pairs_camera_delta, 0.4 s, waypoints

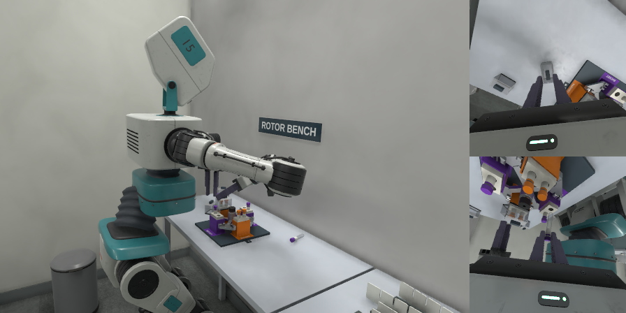R -55 156 1184, -73 48 48, -47 15 -87, 15. L -112 177 1438, -3 98 18, 94 9 -34, 27. Base. Camera 1232, 3 -98 -18

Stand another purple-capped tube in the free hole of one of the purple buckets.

R: position x=+1 y=+10 z=+1 rotation rx=-0.1 ry=+0.2 rz=-0.6 grip=-4 | L: position x=-1 y=+21 z=+4 rotation rx=+0.2 ry=-0.4 rz=-0.6 | base forward=+0 left=+0 turn_left=+0.0
